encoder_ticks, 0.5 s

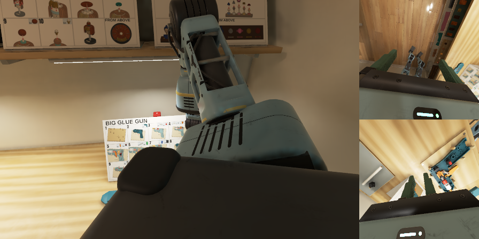R joints -22 143 -52 130 34 5 -97, 141 -525 145, -10 0 -99, -5 100 0, 24. L joints 110 44 -69 97 -81 115 -100, 456 252 429, 0 -1 -100, 41 -91 1, 110. Torso joints 497. Base. Head -70 34. Camera 72 -84 661, 28 -78 -55, -94 -34 0
1800,3673,1459,3530,2440,2102,941,24,3298,2554,1264,3155,1130,3354,912,110,497,0,0,2048,1249,2429

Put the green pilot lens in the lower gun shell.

1673,3661,1370,3348,2552,2380,1339,24,3299,2554,1265,3157,1131,3355,913,110,496,0,0,2048,1249,2429
